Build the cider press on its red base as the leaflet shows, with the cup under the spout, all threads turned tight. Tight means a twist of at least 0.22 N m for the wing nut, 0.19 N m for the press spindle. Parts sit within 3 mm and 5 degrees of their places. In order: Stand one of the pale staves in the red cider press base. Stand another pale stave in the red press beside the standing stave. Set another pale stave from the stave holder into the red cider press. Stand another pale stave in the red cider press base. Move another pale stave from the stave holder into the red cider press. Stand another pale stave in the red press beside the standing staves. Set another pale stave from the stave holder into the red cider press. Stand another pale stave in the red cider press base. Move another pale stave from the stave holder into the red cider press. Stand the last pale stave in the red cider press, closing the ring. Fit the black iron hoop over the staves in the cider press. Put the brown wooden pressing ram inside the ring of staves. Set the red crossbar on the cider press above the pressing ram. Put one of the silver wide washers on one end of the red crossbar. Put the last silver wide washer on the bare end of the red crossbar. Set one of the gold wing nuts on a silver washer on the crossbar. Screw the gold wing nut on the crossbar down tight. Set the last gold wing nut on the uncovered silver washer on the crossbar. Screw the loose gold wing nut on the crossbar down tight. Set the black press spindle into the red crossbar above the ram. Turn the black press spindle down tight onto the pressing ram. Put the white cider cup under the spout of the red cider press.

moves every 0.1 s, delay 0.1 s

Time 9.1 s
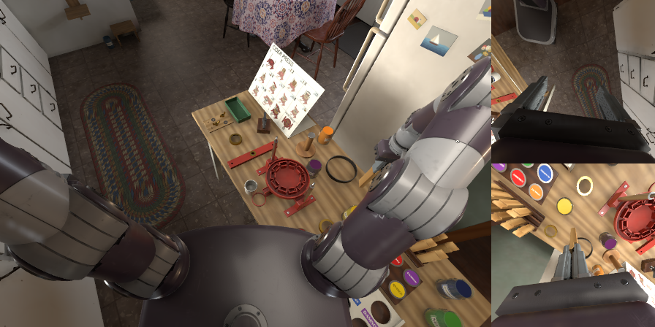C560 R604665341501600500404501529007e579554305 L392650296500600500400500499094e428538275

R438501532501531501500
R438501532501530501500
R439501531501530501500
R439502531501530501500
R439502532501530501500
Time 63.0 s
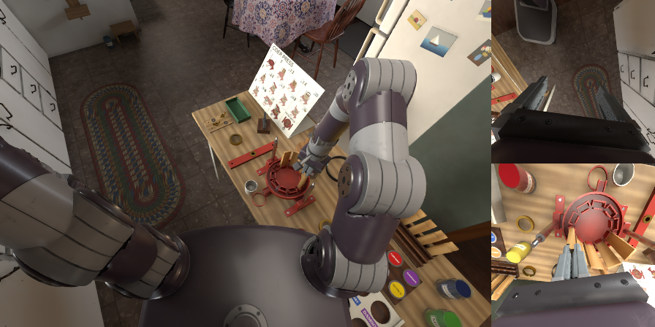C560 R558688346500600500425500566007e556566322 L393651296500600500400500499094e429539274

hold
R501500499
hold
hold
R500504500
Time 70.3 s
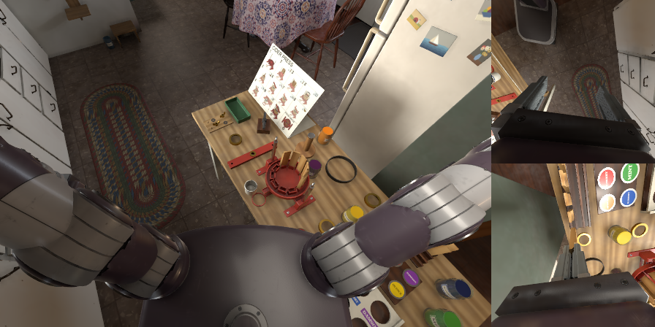C560 R659671325501600501411501454007e607573296 L392651296500600500400500499094e428539275

R442475520500516501500
R434486522500518501500
R433490523500518501500
R433491523500518501500
R433491522500518501500
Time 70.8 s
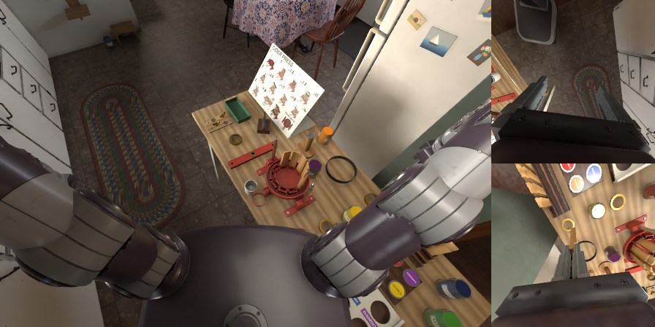C560 R629660335501600500402501481007e588557300 L392651296500600500400500499094e428539274

R433492522500518501500
R434492522500518501500
R434492522500518502500
R434491523501518502500
R433491523501518501500
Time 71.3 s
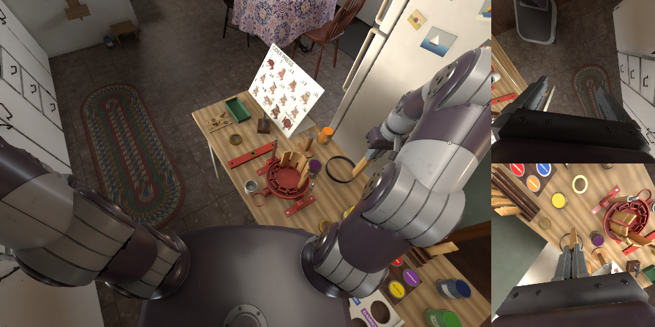C560 R595656346501600500401501513007e570550303 L392651296500600500400500499094e428539274

R433492522501518501500
R434492522501518501500
R434492522500518501500
R434492522500518502500
R434493522501518502500
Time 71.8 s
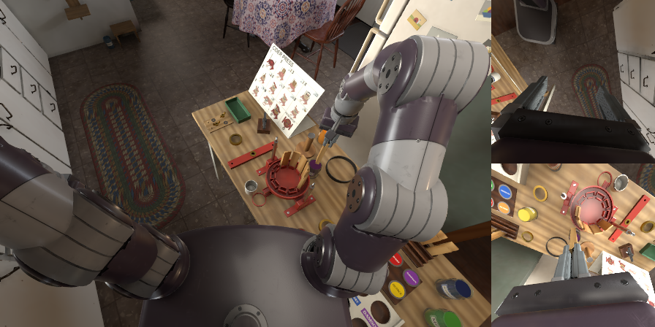C560 R561652357502600500410502544007e553549307 L393651296500600500400500499094e429539274

R438499521501519501500
R445508518501518501500
R462524513501511501500
R479536507
R492544502e494522524 Le500501500
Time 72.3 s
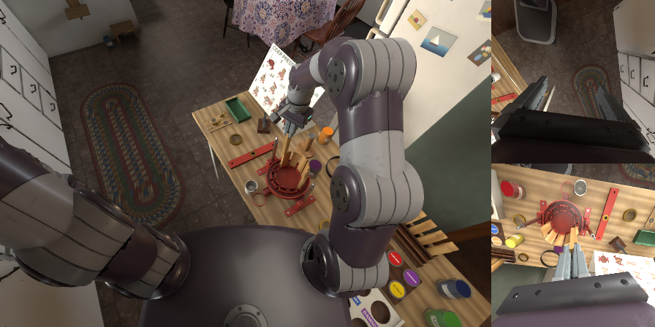C560 R535658366501600500425501566007e542556316 L393651296500600500400500499094e429539274

R499546500
R501547499
R501545498
R500536498
R500527498
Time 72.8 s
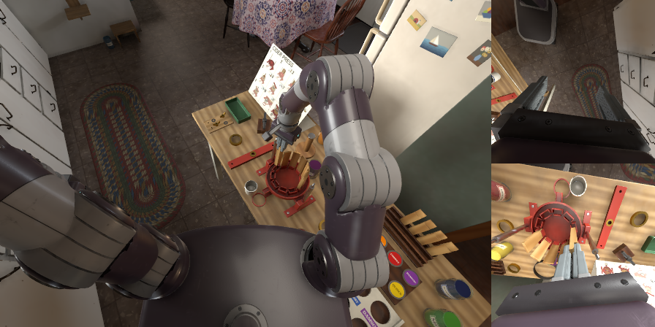C560 R534681366501600500425501566007e540569326 L393651296500600500400500499094e429540274

R501515499
R501506499
hold
hold
hold
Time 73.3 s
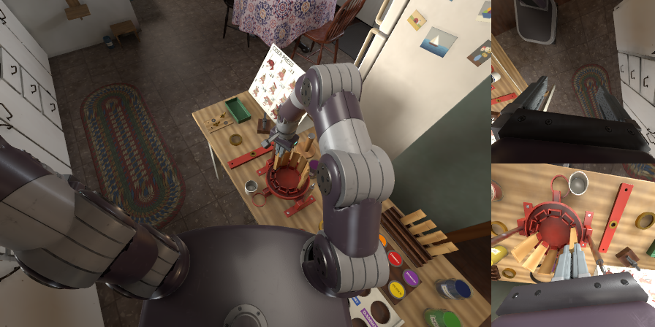C560 R534687366501600500425500566007e540572327 L393651296500600500400500499094e429540274

hold
hold
R503499498
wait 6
R501501499500500501500
R500503499
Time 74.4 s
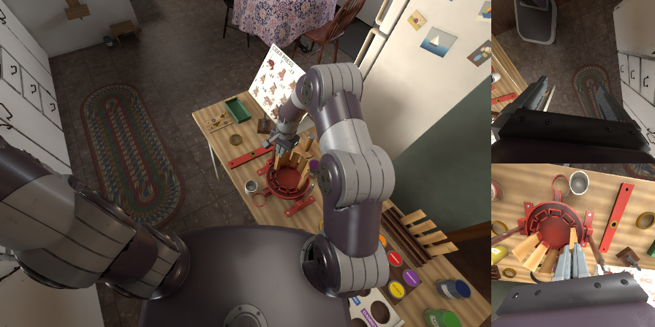C560 R534687366501600500425500566007e540572327 L393651296500600500400500499094e429540274

R500504499500500501500
R501504499
R501504499
R501504499
hold
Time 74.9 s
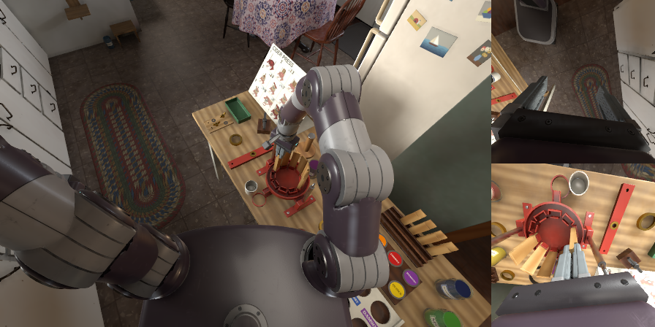C560 R534690366500600500425500566007e540574328 L393651296500600500400500499094e429540274

hold
hold
R501504499
R501509499
R501512499
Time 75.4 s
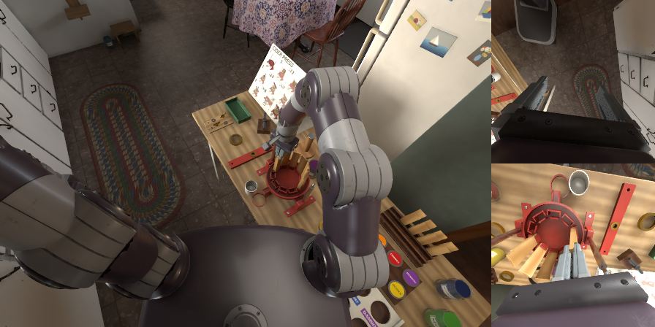C560 R534692366500600500425500566007e540576329 L393651296500600500400500499094e429540274

R500511499500500500517
R501506499
R501501499
hold
R500497499
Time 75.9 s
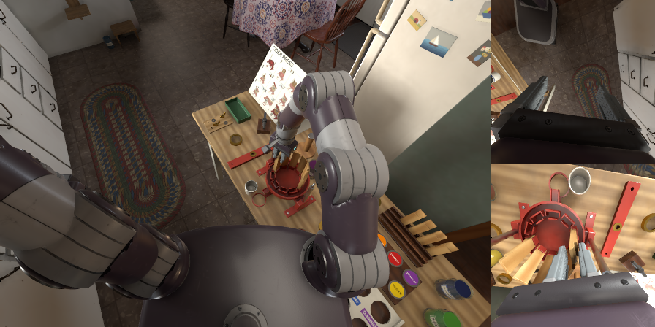C560 R534695366500600500425500566024e540579330 L393651296500600500400500499094e429540274

R501488499
R501476499
R503465498
R509460496500499500508
R528472488500493500500
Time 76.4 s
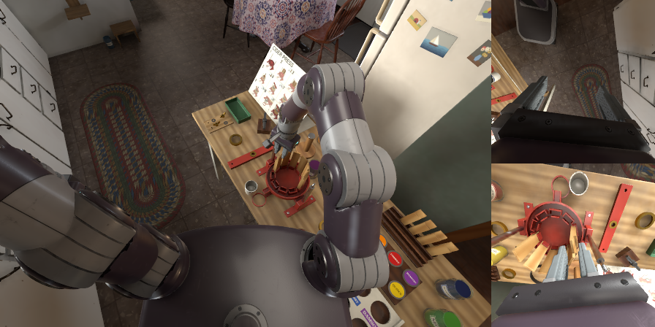C560 R535682366500600500424499565032e541568325 L393652296500600500400500499094e429540274

R548489480499487500500
R562501474499484500500
R567505473500483500500
R568506471500482500500
R567506470499482499500
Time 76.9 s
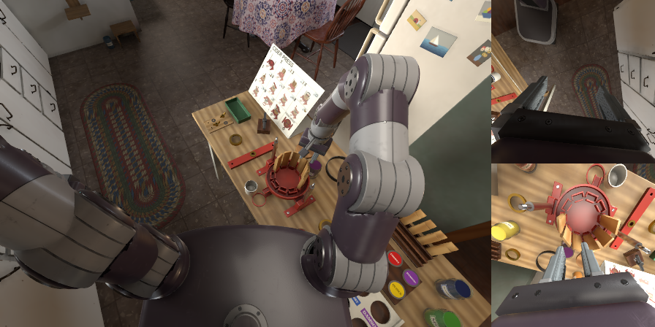C560 R565681354498600501409498542032e560564320 L392651296500600500400500499094e428540274

R567506470499482499500
R567507471500483499500
R567507471500483499500
R568507471500482499500
R568507471500482498500
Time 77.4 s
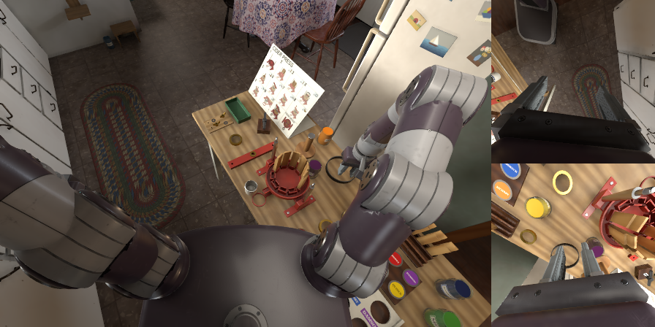C560 R599684341498600500401498512032e583566312 L392651296500600500400500499094e428540274

R567507471499483498500
R567506471499483499500
R567506471500482499500
R567507471500482499500
R567507471500483498500
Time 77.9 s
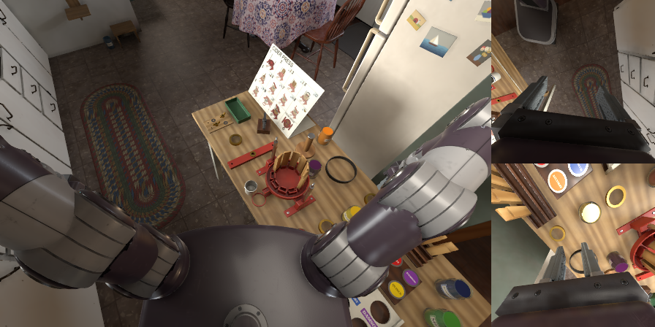C560 R634688328498600500402498481032e602575302 L392651296500600500400500499094e428540274

R567506471500483498500
R565508472500483499500
R557515475500484499500
R546522479500487498500
R528525487499492498500
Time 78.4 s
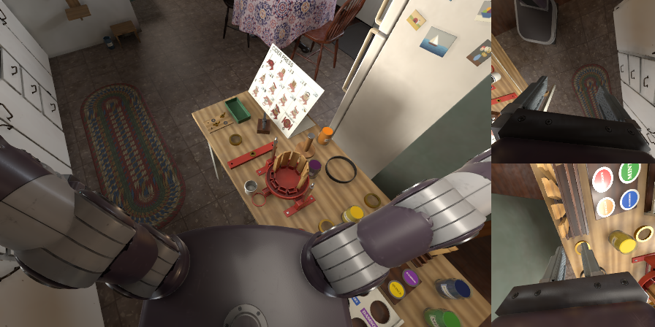C560 R664694316499600501411499455032e617592293 L392651296500600500400500499094e428540275

R512524494
R502516498
hold
R499500500
hold
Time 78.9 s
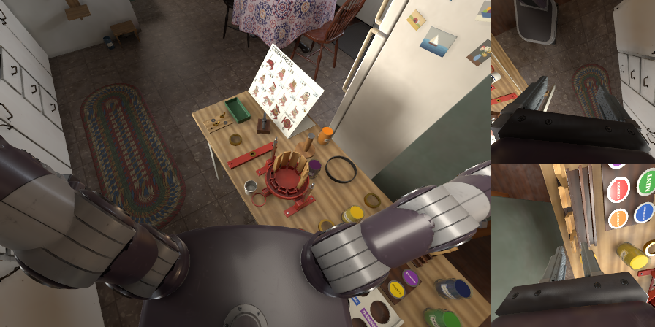C560 R668701314500600500412500452032e619600292 L392651296500600500400500499094e428540274

hold
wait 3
R498499500
hold
hold
hold
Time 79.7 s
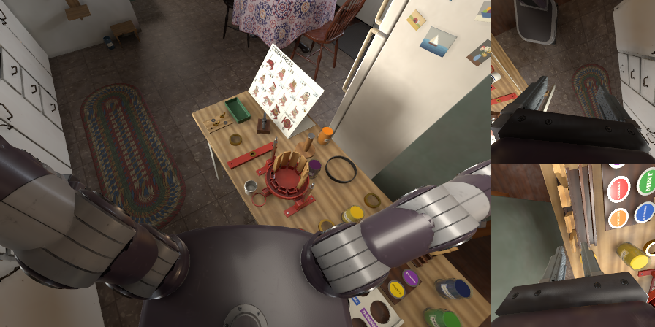C560 R667701314500600500412500452032e619600292 L392651296500600500400500499094e428540275

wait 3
R499507499501500500500
R499516499
R499520499
R499518500
R499511500
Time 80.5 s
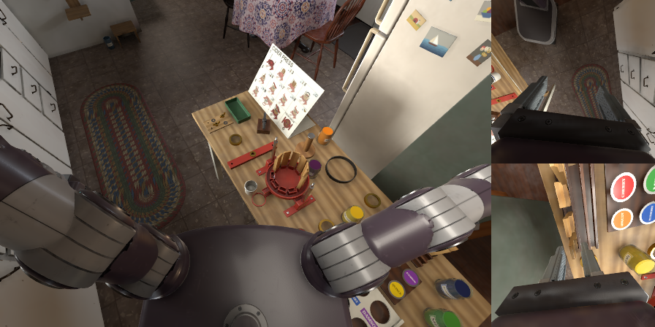C560 R667709314500600500412500452032e620606292 L392651296500600500400500499094e428540275

hold
hold
R499498499500500500468
hold
R499499500
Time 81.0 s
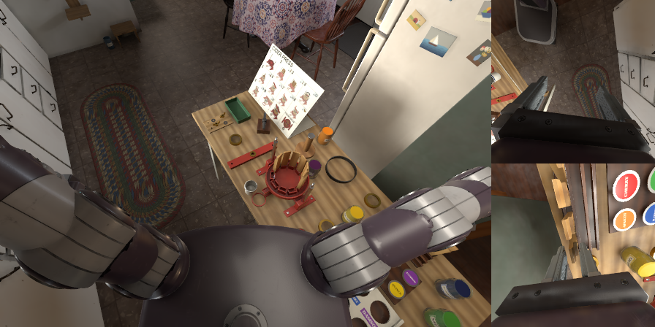C560 R667710314500600500412500452007e620607292 L392651296500600500400500499094e428540275

hold
hold
hold
R499489499
R499476499
R500460500
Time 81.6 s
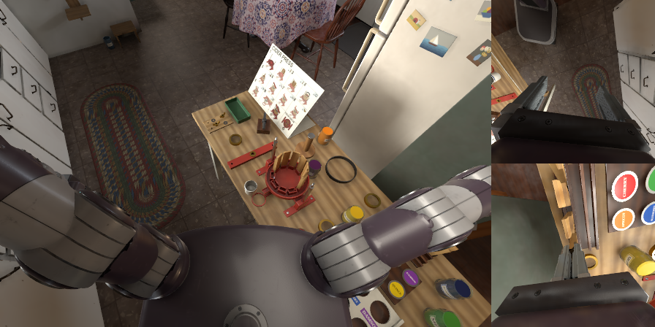C560 R667705314500600500412500452007e619603292 L392651296500600500400500499094e428540274

R499448499
R499438499
R498433500
R490433503
R479439506500502501500
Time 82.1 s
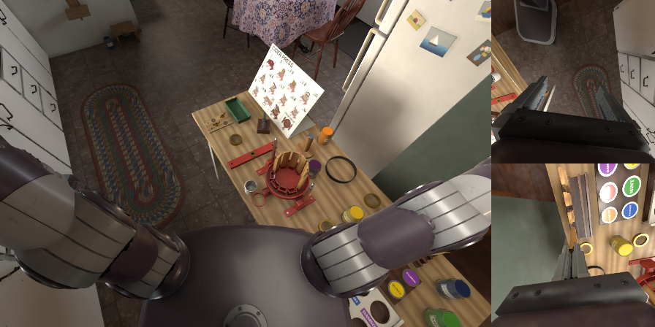C560 R666675315500600501412501452007e614579290 L392651296500600500400500499094e428540275

R461456512500505501500
R444473518500507501500
R436485521500508500500
R434490522500508501500
R434492521500508501500
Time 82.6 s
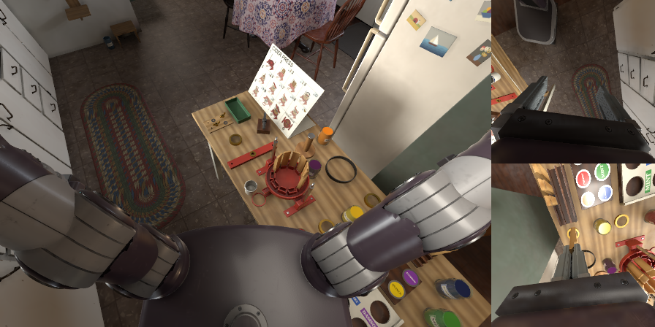C560 R640661323501600501407501463007e596559293 L392651296500600500400500499094e428540274

R434492521500508501500
R435492521500508501500
R435492521500508502500
R434492521500508502500
R434492521500508501500
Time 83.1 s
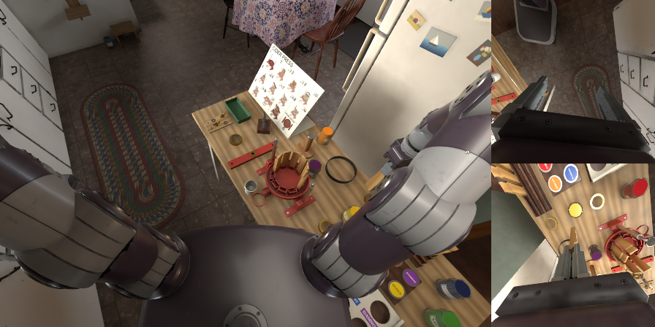C560 R606658334501600500403501477007e577549297 L392651296500600500400500499094e428540274

R435492521500507501500
R435492521501507501500
R435492521501508501500
R435492521500508502500
R435492521500508502500
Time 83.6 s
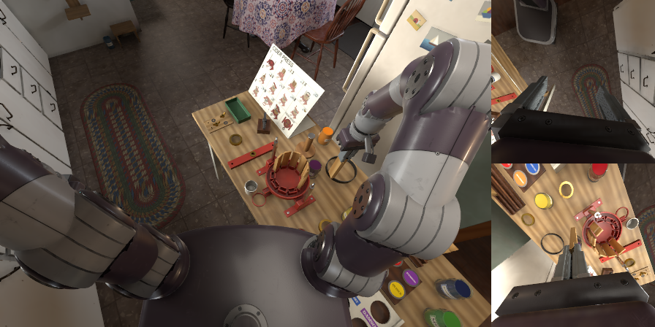C560 R572654344501600500400501491007e560545299 L393651296500600500400500499094e429540274

R435492522501508501500
R435492522501508501500
R435494521500508502500
R440502519500508502500
R449512516501507501500
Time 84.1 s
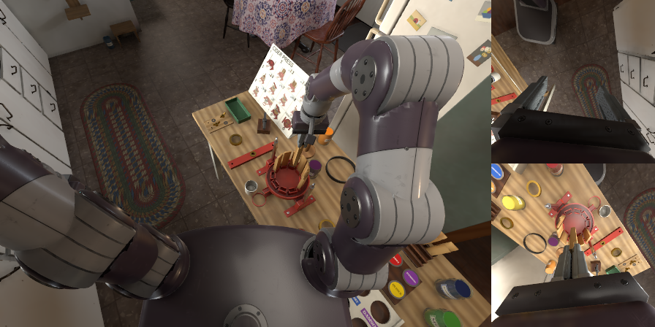C560 R540652354501600500400501505007e545547304 L393651296500600500400500499094e429540274

R466525511501504501500
R482537505
R493543502
R499545500
R501545499e496525525 Le500501500
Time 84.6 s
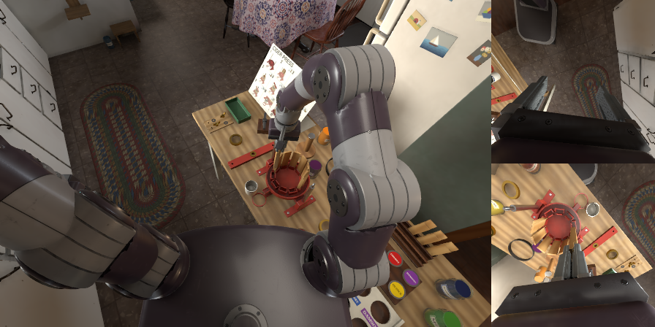C560 R530670357500600500400500508007e538558316 L393651296500600500400500499094e429540274

R501544498
R501536499
R501526499
R501514499
hold
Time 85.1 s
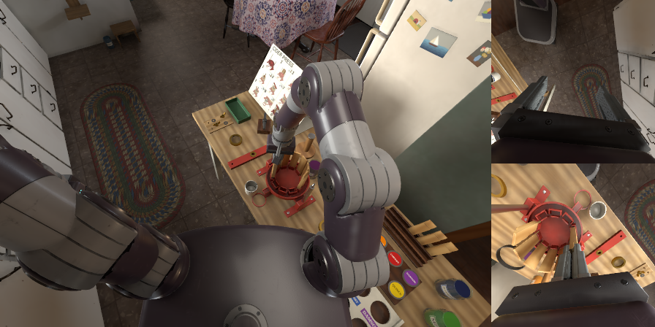C560 R530687357500600500400500509007e537569324 L393652296500600500400500499094e429540274

hold
hold
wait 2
R501500499
R502500498
hold
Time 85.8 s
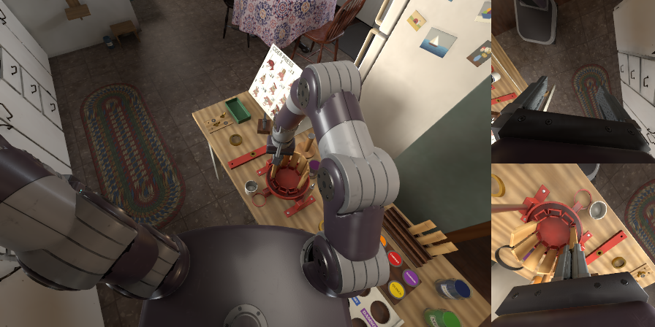C560 R530687357500600500400500509007e537569324 L393652296500600500400500499094e429540274

hold
hold
hold
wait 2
R502500499
R502502499
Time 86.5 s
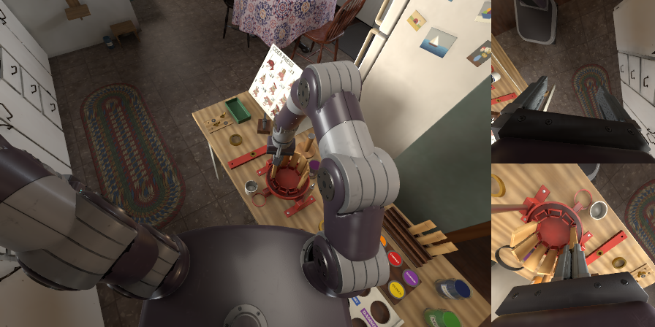C560 R530687357500600500400500509007e537569324 L393652296500600500400500499094e429540274

R502504499
R501504499
R501504499
R501505499
hold
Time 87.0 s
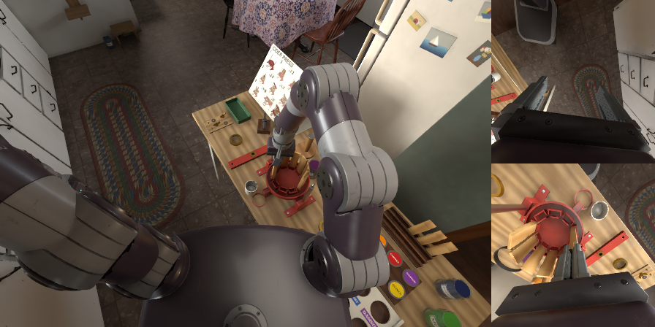C560 R530690357500600500400500509007e537571325 L393652296500600500400500499094e429540274

hold
hold
R501504499
R501509499
R501512499
R501510499500500500517
